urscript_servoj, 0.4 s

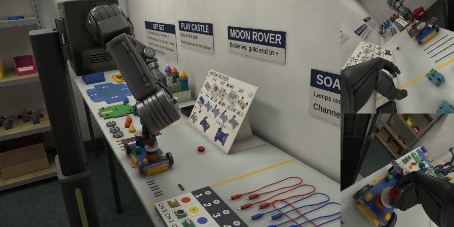R joints 10 50 -70 125 47 -49 -38, 194 -72 920, 0 -1 -100, -16 99 -1, 23, tips 13 23 104, 20 59 105, 5 58 104, -9 36 47, -18 35 43. L joints 67 77 -106 92 131 -44 -95, 388 357 981, 0 0 -100, -17 98 0, 42, tips 12 -12 105, 20 -66 105, 5 -66 105, -9 -34 55, -18 -33 50. Torso joints 924. Base. Camera -120 -1171 1451, 32 88 -35, 92 -38 -9
servoj([0.1789, 0.8760, -1.2215, 2.1852, 0.8263, -0.8583, -0.6563]) # right
rq_move(181) # right
set_thumb([0.013, 0.023, 0.104]) # right
set_index([0.020, 0.059, 0.105]) # right
set_middle([0.005, 0.058, 0.104]) # right
set_ring([-0.009, 0.036, 0.047]) # right
set_little([-0.018, 0.035, 0.043]) # right
servoj([1.1708, 1.3395, -1.8430, 1.6111, 2.2853, -0.7697, -1.6553]) # left
rq_move(123) # left
set_thumb([0.012, -0.012, 0.105]) # left
set_index([0.020, -0.066, 0.105]) # left
set_middle([0.005, -0.066, 0.105]) # left
set_ring([-0.009, -0.034, 0.055]) # left
set_little([-0.018, -0.033, 0.050]) # left
set_torso([0.924])
set_base([0.000, 0.000, 0.0000])

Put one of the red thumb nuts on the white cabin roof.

servoj([-0.4329, 0.7219, -0.8180, 2.2922, -0.0051, -0.8339, 0.1702]) # right
rq_move(229) # right
set_thumb([0.016, 0.044, 0.097]) # right
set_index([0.018, 0.049, 0.103]) # right
set_middle([0.005, 0.050, 0.101]) # right
set_ring([-0.009, 0.035, 0.047]) # right
servoj([1.1732, 1.3411, -1.8419, 1.6106, 2.2854, -0.7742, -1.6545]) # left
set_index([0.020, -0.066, 0.106]) # left
set_ring([-0.009, -0.034, 0.056]) # left
set_torso([0.923])
